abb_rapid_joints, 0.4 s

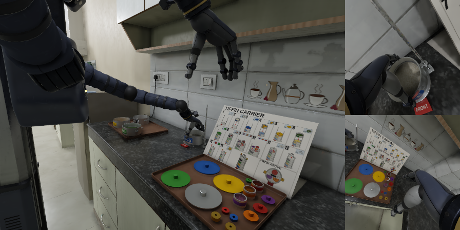R joints 25 116 -1 123 105 -64 32, 409 -373 427, 0 0 -100, 100 0 0, 96, tips 15 -12 123, 21 106 124, 4 106 125, -13 107 122, -28 104 102. L joints 65 16 -77 58 30 -60 65, 723 121 60, 6 2 -100, -98 -19 -6, 96, tips 17 24 117, 22 -116 118, 5 -115 121, -12 -112 119, -28 -108 100. Torso joints 795. Base. Camera 131 -731 426, 44 87 -23, 90 -44 4
T_ROB_R: MoveAbsJ [24.8,116.4,-1.5,123.1,105.3,-64.3,32.1], vmax, fine, tool0;
T_ROB_R: g_MoveTo 96.0;
T_ROB_R: Set_thumb [14.9,-12.0,123.1];
T_ROB_R: Set_index [21.1,105.6,124.2];
T_ROB_R: Set_middle [3.9,106.3,125.3];
T_ROB_R: Set_ring [-12.5,106.7,121.6];
T_ROB_R: Set_little [-28.2,104.4,102.2];
T_ROB_L: MoveAbsJ [64.7,16.3,-77.3,58.4,29.8,-60.1,64.8], vmax, fine, tool0;
T_ROB_L: g_MoveTo 96.0;
T_ROB_L: Set_thumb [16.6,24.2,116.9];
T_ROB_L: Set_index [22.1,-116.3,118.1];
T_ROB_L: Set_middle [4.6,-115.3,120.7];
T_ROB_L: Set_ring [-11.8,-112.4,119.2];
T_ROB_L: Set_little [-27.7,-107.9,99.8];
Set_torso [794.6];
Set_base [0.0,0.0,0.0];

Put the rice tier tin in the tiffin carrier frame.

T_ROB_R: MoveAbsJ [24.7,116.5,-1.4,123.0,105.2,-64.3,32.1], vmax, fine, tool0;
T_ROB_L: MoveAbsJ [64.1,15.8,-77.3,57.4,29.3,-59.2,64.9], vmax, fine, tool0;
T_ROB_L: Set_thumb [11.9,8.5,122.3];
T_ROB_L: Set_index [19.8,-90.9,125.3];
T_ROB_L: Set_middle [4.5,-101.1,123.2];
T_ROB_L: Set_ring [-9.3,-103.6,121.9];
T_ROB_L: Set_little [-27.7,-108.0,100.1];
